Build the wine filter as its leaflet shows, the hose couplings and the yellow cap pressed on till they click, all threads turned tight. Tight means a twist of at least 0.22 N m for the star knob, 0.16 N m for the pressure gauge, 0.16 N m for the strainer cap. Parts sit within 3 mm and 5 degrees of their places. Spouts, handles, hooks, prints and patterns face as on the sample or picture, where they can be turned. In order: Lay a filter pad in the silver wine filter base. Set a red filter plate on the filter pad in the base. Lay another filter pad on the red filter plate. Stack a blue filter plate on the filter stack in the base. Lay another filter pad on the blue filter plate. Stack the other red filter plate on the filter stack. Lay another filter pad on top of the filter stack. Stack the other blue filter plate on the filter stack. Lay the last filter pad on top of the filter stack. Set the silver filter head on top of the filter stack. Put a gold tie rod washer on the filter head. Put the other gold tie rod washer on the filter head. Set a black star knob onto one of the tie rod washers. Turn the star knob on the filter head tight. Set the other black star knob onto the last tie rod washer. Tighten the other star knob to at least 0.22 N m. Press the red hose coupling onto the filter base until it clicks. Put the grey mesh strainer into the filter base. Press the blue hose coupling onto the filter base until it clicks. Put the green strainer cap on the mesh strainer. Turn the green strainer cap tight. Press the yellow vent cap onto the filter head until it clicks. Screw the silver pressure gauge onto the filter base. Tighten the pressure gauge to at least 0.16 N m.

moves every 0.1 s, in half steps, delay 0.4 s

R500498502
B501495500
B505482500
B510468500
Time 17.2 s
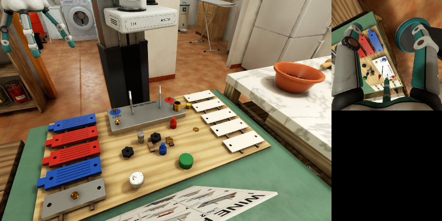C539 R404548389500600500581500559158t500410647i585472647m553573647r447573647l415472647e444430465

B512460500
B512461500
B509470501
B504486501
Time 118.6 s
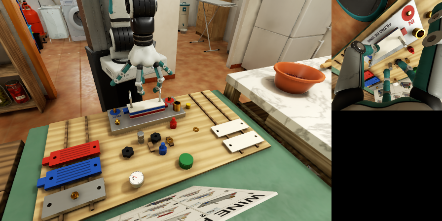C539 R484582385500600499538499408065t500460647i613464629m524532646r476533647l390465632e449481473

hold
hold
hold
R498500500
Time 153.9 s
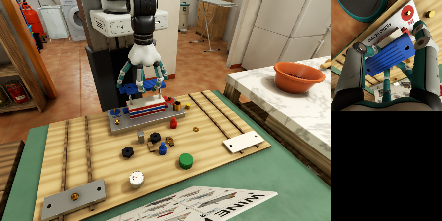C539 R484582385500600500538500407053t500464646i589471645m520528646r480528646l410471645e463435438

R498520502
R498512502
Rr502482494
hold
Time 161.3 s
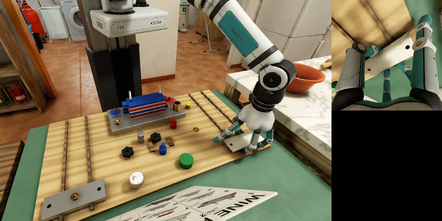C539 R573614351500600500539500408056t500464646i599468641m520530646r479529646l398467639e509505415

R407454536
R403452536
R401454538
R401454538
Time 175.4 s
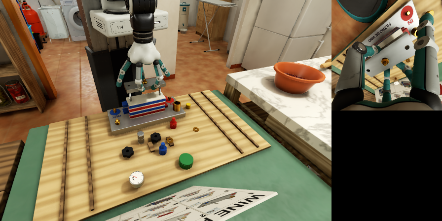C539 R484580385500600500538500407053t500463646i600467640m519527646r481527646l411471645e462434440

R498532500
R498528502
R498520502
R498512502
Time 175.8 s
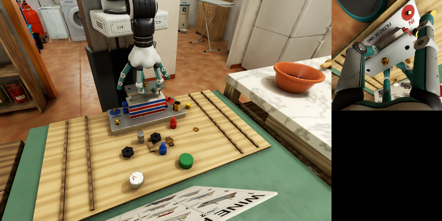C539 R484584385500600500538500407053t500463646i600467640m520527646r481527646l411471645e463436437

R498506502m503483495r497482494
hold
R498498500
hold
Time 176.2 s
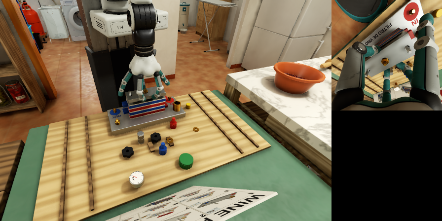C539 R484591385500600500538500407053t500463646i600467640m520527646r480527646l411471645e465439432

hold
R498498502
R498500502
R498502502m504483495
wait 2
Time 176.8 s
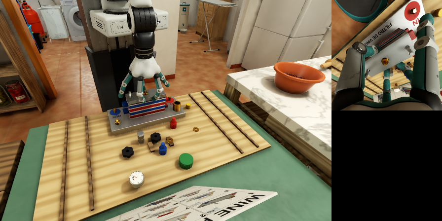C539 R484592385500600500538500407053t500463646i600467640m520527646r480527646l411471645e466440431

R498498500
hold
Rm505483495r496482494
R500498502t500519492m503485495r497484494
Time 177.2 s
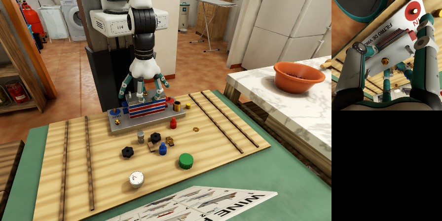C539 R484593385500600500538500407053t500463646i600467640m520527646r480527646l411471645e466440430

Rt500514496i502500499m508491500r492490499l497499498
Rt500491504i506498496m517511505r483510505l489496493
Rt500465505m524529505r476529505l482494488
Rt500457502i510497492m521536501r478536501l484495489
Rt500463496i509497492m513529497r486530497l489496492
Rt500479495m510521495r490520495l494498495
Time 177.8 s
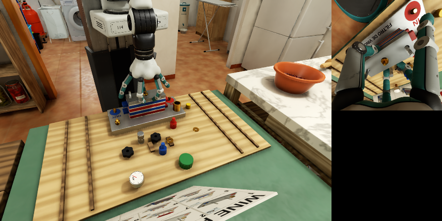C539 R484593385500600500538500407057t500462647i601467639m523527647r477527647l409471644e466440430

Rr493512497l495498496
Rm505507498r496507498
Rt500500499m501501499r500501499
R498496500t500511499m498497499r503496499
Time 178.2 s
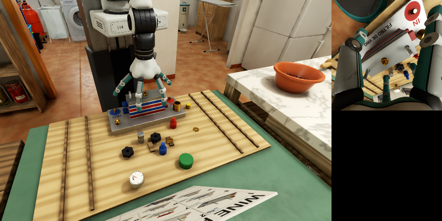C539 R484593385500600500538500407144t500417649i611464631m547563650r453563649l391465632e466440430

R498492500t500514500m495494500r505494500
R498478502t500511500m494492500r505493500
R498462502t500507500m494492500r506492500
R508450498500510500500m494492500r506492500
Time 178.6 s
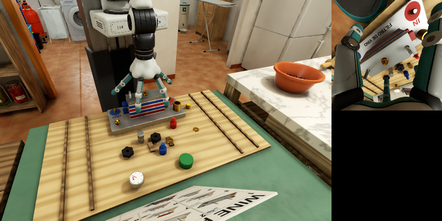C539 R484593385500600500538500407158t500412647i613463629m552571647r448571647l387463629e466440430

R522446491500526500500t500504500m494492500r506491500
R543452484500548500500t500504500m494491500r506491500
R563464478500566500500t500505500m494491500r507491500
R575476475500578500500t500507500m494491500r507491500
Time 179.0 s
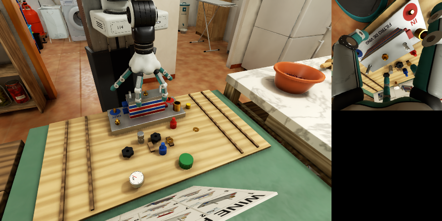C539 R484587385500600500537500407134t500427647i613463629m544561647r455561647l387463629e465438434

R577488473500582500500t500507500m493491500r507491500
R577498473500584500500t500508500m493491500r507491500
R577508473500584498500t500508500m493491500r507491500
R577522473498584498500t500508500m493491499r507490498
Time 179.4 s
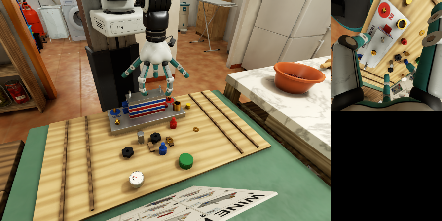C539 R496578381500600500497500400113t500432647i613463629m537551647r463550647l387463629e466435438

R577536473498582498500t500508500m493490495r507490494
R573554475498576498500t500509500m493490491r507490490
R563570478500570498500t500510499m494491488r506491488
R547584482500554498500t500510495m494492491r506492492
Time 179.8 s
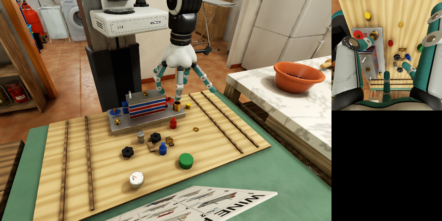C539 R513578375499600500438500422088t500443647i613463629m529540647r471540647l387463629e475441434

R532590489498538498500t500511492m494492495r506492496
R518580495498522498500t500511489m498497498r502497499
R506562498498510498500t500510490m498498499r502497499
R500540500t500510494m498497500
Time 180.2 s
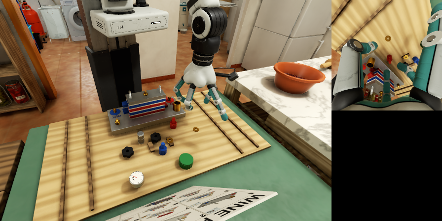C539 R529592369499600501406499466059t500454646i613463629m520527636r481527635l387463629e486453426

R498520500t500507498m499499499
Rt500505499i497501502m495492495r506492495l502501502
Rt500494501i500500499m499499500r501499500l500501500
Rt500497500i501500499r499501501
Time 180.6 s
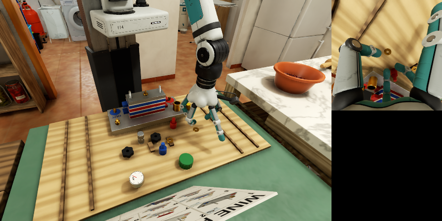C539 R533608368499600500402499481041t500469634i613463629m516523633r484521633l387463629e493465419

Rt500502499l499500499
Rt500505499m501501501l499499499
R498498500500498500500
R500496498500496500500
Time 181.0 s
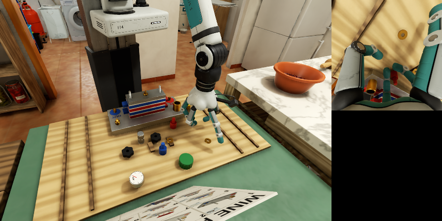C539 R533610368500600499402500480033t500471633i611464630m513518631r487518631l388464630e494467418

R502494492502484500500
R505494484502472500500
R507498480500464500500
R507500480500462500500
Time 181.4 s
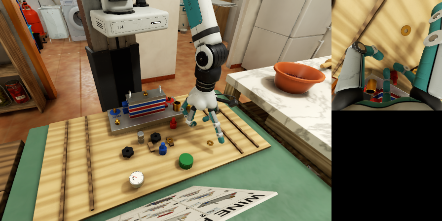C539 R533610368500600499402500479034t500475632i613464629m514520633r485520632l387463629e494467418

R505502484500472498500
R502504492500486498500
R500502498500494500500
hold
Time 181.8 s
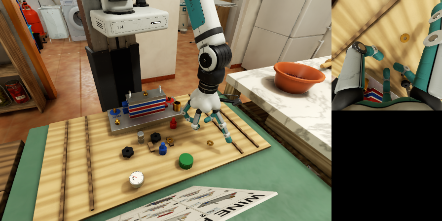C539 R535610364499600500409500458034t500475632i613464629m514520633r485520632l387463629e494469417

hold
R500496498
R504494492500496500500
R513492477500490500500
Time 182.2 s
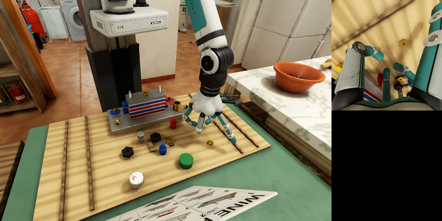C539 R536610362500600500414500449034t500475632i613464629m514520633r485520632l387463629e495471416

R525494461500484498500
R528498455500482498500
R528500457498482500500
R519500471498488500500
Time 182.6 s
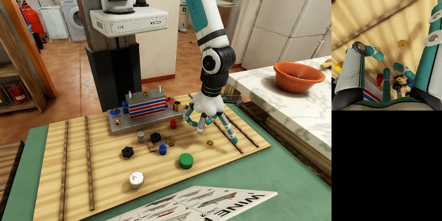C539 R536610362500600500415500448034t500475632i613464629m514520633r485520632l387463629e495471416

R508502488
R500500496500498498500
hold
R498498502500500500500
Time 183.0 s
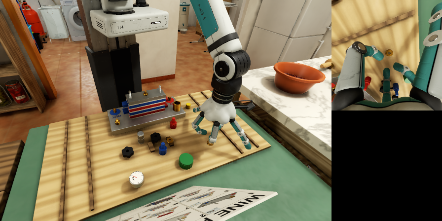C539 R543610352500600500423500436034t500475632i613464629m514520633r485520632l387463629e496478413

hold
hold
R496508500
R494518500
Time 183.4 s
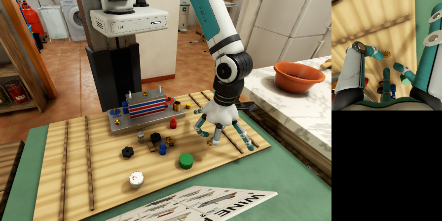C539 R544610351500600500424500435034t500475632i613464629m514520633r485520632l387463629e497480412

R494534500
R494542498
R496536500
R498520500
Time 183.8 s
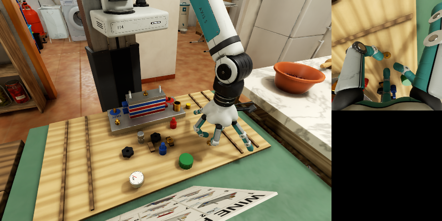C539 R543612351500600500424500435034t500475632i613464629m514520633r485520632l387463629e497481412

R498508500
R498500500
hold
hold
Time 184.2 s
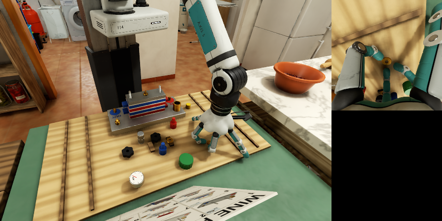C539 R543620351500600500424500435034t500475632i613464629m514520633r485520632l387463629e498486410

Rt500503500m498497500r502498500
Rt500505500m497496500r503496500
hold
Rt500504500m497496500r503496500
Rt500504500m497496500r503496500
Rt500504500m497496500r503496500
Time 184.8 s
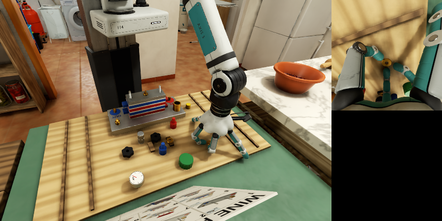C539 R543620350500600500424500435030t500477632i613464629m513518632r486519632l387463629e498487410

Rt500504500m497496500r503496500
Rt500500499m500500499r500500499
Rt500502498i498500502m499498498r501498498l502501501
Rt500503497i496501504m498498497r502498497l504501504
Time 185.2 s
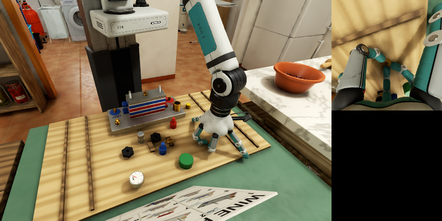C539 R543620350500600500424500435019t500482632i613464629m510514632r490514632l387463629e498487410

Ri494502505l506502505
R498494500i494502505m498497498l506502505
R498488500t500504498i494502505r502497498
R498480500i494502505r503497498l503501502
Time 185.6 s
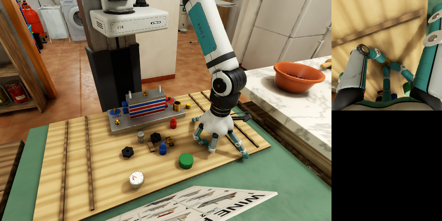C539 R543620350500600500424500435017t500483632i612464630m509513632r490513632l388464630e498487410

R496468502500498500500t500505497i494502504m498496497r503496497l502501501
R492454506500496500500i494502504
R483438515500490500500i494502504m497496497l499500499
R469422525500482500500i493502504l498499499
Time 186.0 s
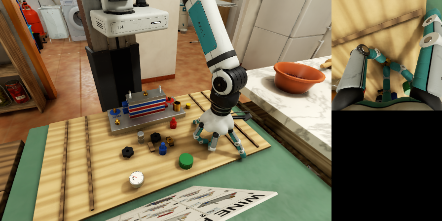C539 R543619351500600500424500435017t500483632i606466635m509513632r490514632l396466637e498487410

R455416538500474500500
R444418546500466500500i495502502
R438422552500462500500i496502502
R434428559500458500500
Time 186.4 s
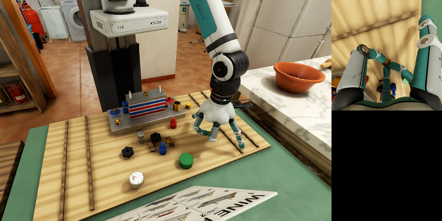C539 R541608353500600500428500431017t500483632i598468641m509513632r490513632l403469642e496478413

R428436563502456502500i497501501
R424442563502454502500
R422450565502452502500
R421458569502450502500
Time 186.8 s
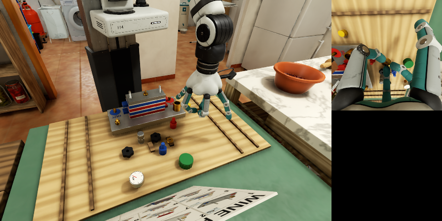C539 R529590363501600499448499414017t500483632i591471644m509513632r490513632l402468641e488458421

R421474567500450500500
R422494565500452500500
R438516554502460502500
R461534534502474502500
